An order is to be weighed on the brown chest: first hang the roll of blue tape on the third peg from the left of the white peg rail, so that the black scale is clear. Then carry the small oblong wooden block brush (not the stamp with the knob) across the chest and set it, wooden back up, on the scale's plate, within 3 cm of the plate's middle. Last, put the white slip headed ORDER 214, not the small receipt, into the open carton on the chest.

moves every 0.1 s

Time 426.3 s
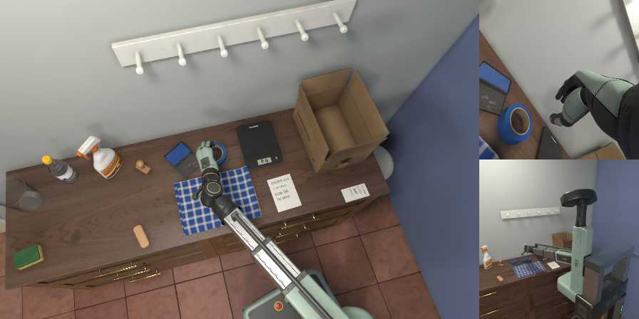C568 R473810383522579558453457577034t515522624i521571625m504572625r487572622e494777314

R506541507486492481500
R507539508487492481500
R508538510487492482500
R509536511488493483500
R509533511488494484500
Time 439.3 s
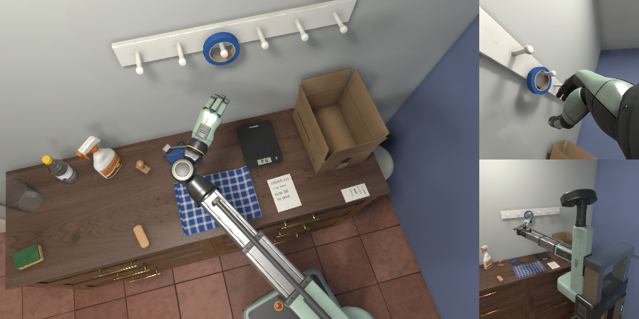C568 R482731387531549581531414540047t515516624i521578625m504578625r488579621e479735318

R480518471480490490500
R479519473481489490500
R477519474481488489500
R477520475482487489500
R477520475482486489500
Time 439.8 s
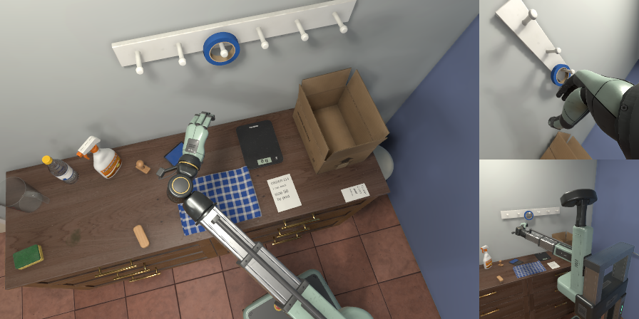C568 R472740375528566570507426567048t515515624i521578625m504579625r488579621e479732305

R477520475484485489500
R477519475485484488500
R477520475486483488500
R477520475486483488500
R477521475487482488500
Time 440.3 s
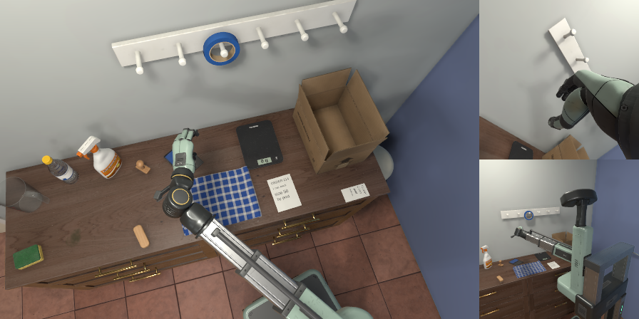C568 R462750363525575561477444579048t515515624i521578625m504579625r488579621e478731296

R477521474488482488500
R477521474489481488500
R477521474490481489500
R477522474490480489500
R477523474491479489500
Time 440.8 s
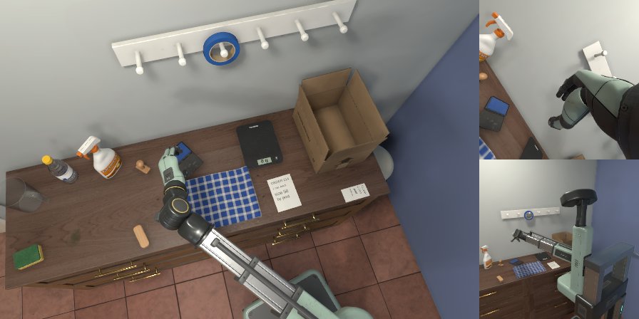C568 R451760351523580556446463575048t515515624i521578625m504579625r488579621e478732290

R477523474492479489500
R477523474493478490500
R477524474494478490500
R476526474495478491500
R476528474495478491500
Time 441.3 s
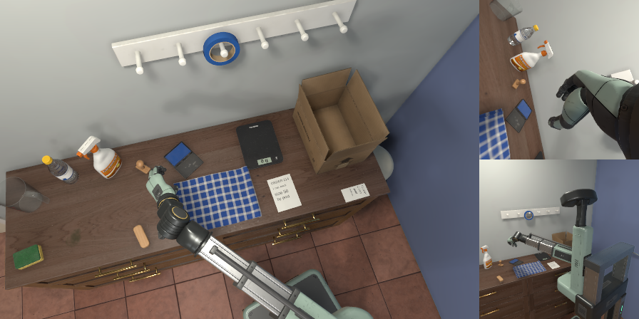C568 R440771339517582555419480555048t515515624i521578625m504579625r488579621e477737285

R476529475496477492500
R477529475497477492500
R477531475497476493500
R477532474498476493500
R476534475498476494500
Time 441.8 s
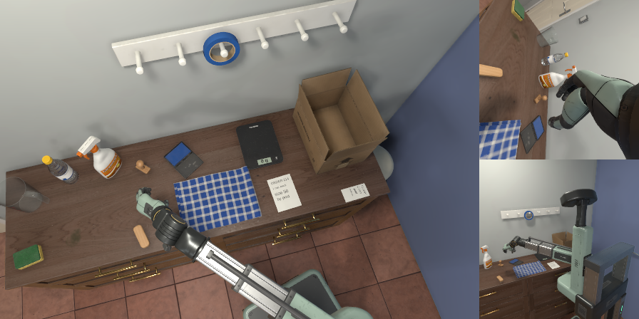C568 R430785328508582556403493524048t515515624i521578625m504579625r488579621e475744283

R476537475499476495500
R476539476499476496500
R476542476500475496500
R475546477501475497500
R475550477502475498500
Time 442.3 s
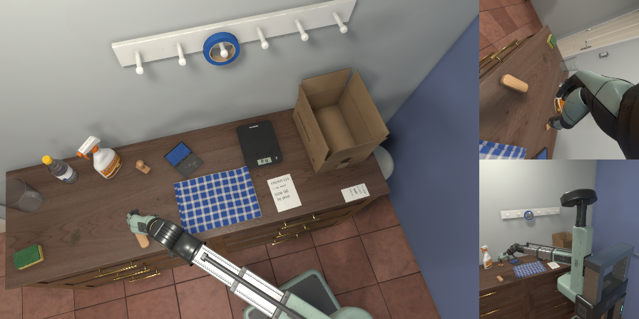C568 R418803317492582557401500487048t515515624i521578625m504579625r488579621e471758282

R475555478503476500500
R476558479503476501500
R477558482504478501500
R480555486504481502500
R486544491503486502500
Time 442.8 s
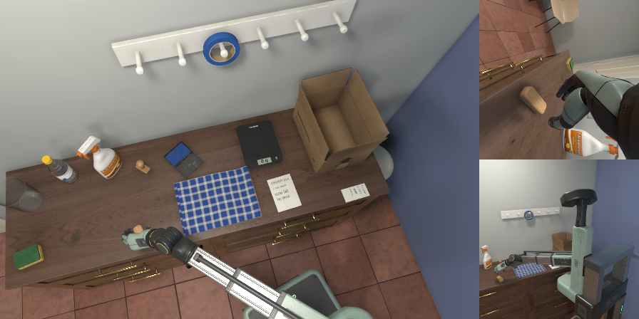C568 R407828308472578556411500455048t515515624i521578625m504579625r488579621e466780282

R491531495502491502500
R496517498501495501500
R498508499
hold
hold
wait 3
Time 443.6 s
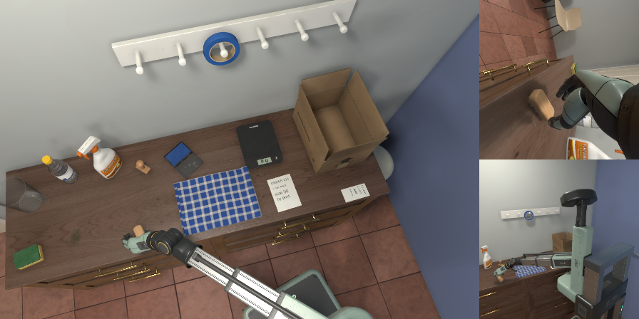C568 R405834307468577555413500450048t515515624i521578625m504579625r488579621e464788283

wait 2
R500506502
R500513503
R499519504
R499520504
R499519503
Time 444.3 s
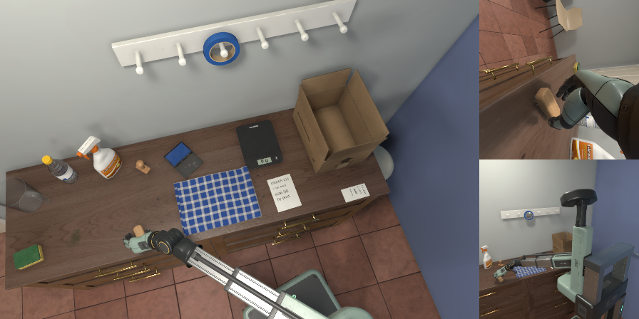C568 R404840308468577555413500450048t515515624i521578625m504579625r488579621e464793284

R500516502
R500511501
hold
hold
Rt500503500i500499500m500499500r500498500
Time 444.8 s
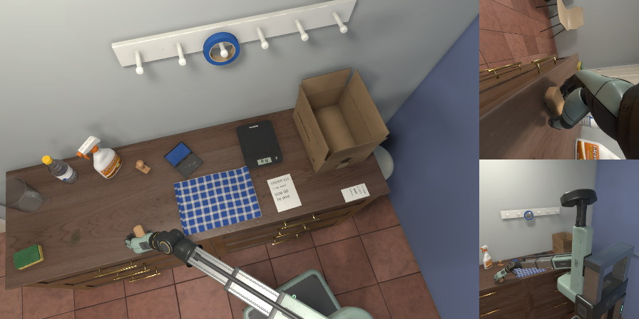C568 R404845308468577555413500450048t515515624i521578625m504579625r488579621e463797284

Rt500506500i500495500m500495500r500495500
hold
Rt500505500i500496500m500495500r500495500
R501499501t500504500i500496500m500495500r500495500
Rt500504500i500496500m500495500r500495500
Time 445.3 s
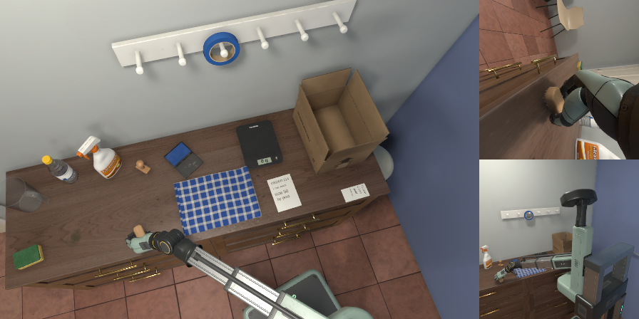C568 R404845308468577555413500450034t515522625i521572625m504572625r488571621e463797284

Rt500501500i500496500m500495500r500495500
Rt500506499i500498500m500499500r500496500
Rt502521494i500491498m500496498
Rt503534488i499484495m500492497
Rt503535486i499481494m500489496
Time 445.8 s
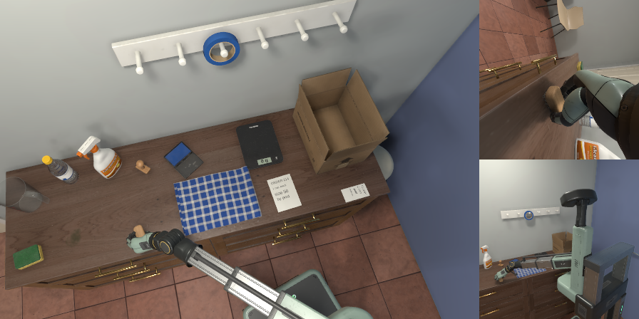C568 R404845308468577555413500450030t516526624i521571625m504571625r488567621e464797284

Rt503534487i499478493m501487496r500499500
R500496501m501487496r500498500
R501489501
R503479502
R509470507r500495499
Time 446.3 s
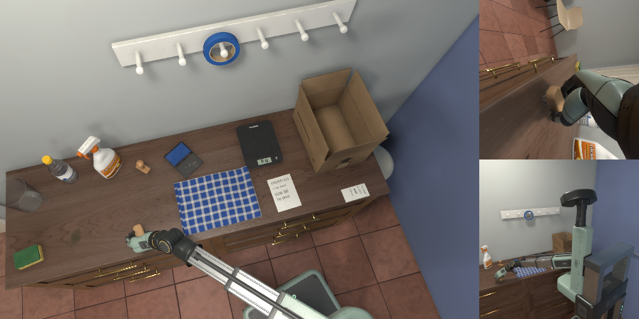C568 R404841309468577555413500450030t516526624i521570625m504571625r488566622e464794284

R514466512
R515468514
R513475512
R508485508
R504493504
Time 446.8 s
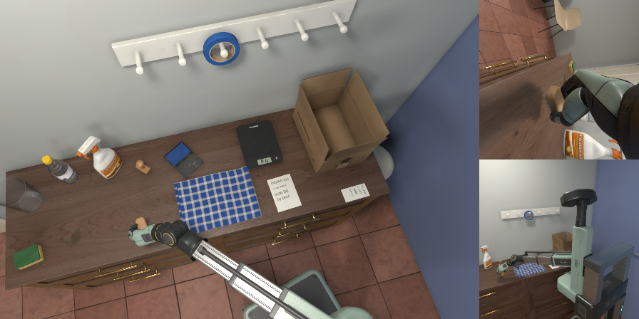C568 R409830313468577555414500450029t516526624i521570625m504570625r487565622e469784288

hold
hold
hold
R506493506500502500500t501534486r500497499
R513487512500505500500
R524478521500509500500
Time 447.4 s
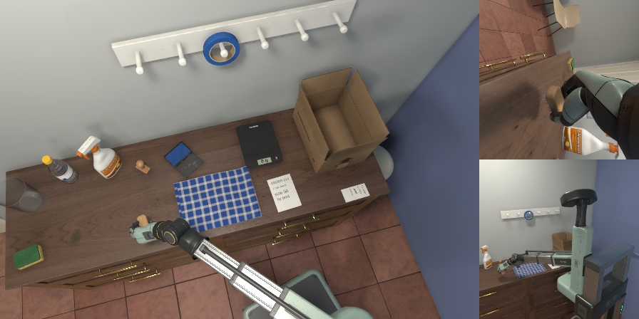C568 R412827316470577556412500453029t516526624i521570625m504570625r487565622e470782289

R532474528500512500500
R540474536500514500500
R545476541500515500500
R549483544500516500500
R550488545501516500500t500534487r501496499
